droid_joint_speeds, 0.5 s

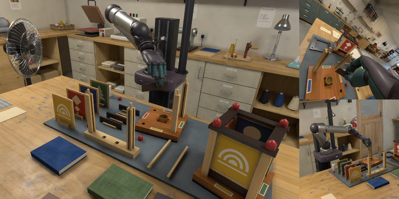R joints 40 46 90 101 -46 33 -1, 512 270 202, 13 18 -97, 51 83 22, 0, tips 15 41 124, 24 55 125, 7 55 125, -10 43 56, -22 41 51. Torso joints 615. Base. Camera 1188 607 493, -79 -44 -44, -50 86 5

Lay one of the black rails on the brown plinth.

[-0.37, 0.48, 0.33, -0.45, 0.16, 0.53, -0.75, 1.00, 0.000, 0.000, 0.000, 0.000, 0.000, 0.000, 0.000, 0.000, 0.000, 0.000, 0.000, 0.000, 0.000, 0.000, 0.000, -0.001, 0.000, 0.000, 0.000]
